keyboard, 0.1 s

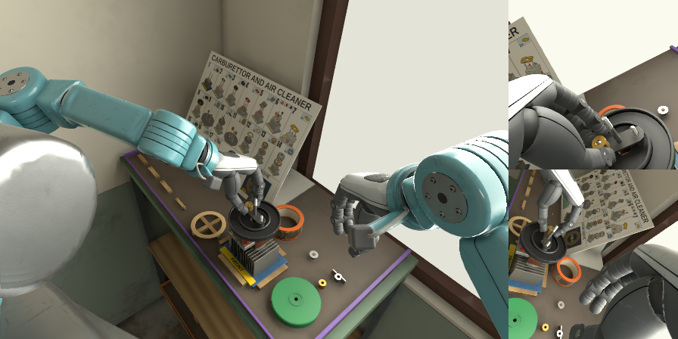R 147 355 283, 0 100 0, -16 0 99, 23, tips 15 28 124, 23 65 125, 7 65 126. L 4 455 437, 21 97 -13, -67 5 -74, 12, tips 17 -35 124, 23 -61 125, 6 -62 124. Base. Camera 620, 2 64 77, 100 -4 0

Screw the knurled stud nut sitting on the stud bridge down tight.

L> d1 w1 q13 x1
